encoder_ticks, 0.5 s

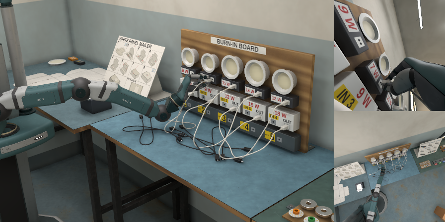R joints -53 76 43 -69 1, 566 703 202, 59 80 5, -2 -4 100, 0, tips 15 37 124, 16 57 126, 7 45 63. Torso joints 473. Base. Camera 1740 -666 802, -67 64 -38, 70 71 -5
1442,2915,2539,1263,2054,0,15,37,124,16,57,126,7,45,63,473,0,0,2048

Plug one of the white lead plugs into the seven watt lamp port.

1436,2955,2469,1299,2052,0,19,68,110,22,25,109,7,45,64,473,0,0,2048
